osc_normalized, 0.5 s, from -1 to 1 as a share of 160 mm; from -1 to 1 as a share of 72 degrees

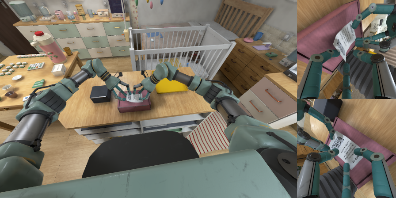R 532 -6 105, 2 64 -77, -2 -77 -64, 44, tips 0 -30 146, 26 15 147, -26 15 147. L 524 73 117, -38 -59 -71, 12 -80 59, 40, tips 0 28 147, 24 -14 147, -24 -14 147. Base. Camera 101 -11 623, 59 -9 -80, -14 -99 0

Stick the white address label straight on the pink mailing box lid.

[-0.022, 0.000, -0.090, 0.000, 0.000, 0.000, 0.37, 0.000, 0.000, 0.000, 0.000, 0.000, 0.000, 0.000, 0.000, 0.000, 0.000, 0.000, 0.000, 0.000, 0.000, 0.000, 0.43, 0.000, 0.000, 0.000, 0.000, 0.000, 0.000, 0.000, 0.000, 0.000, 0.000, 0.000, 0.000]
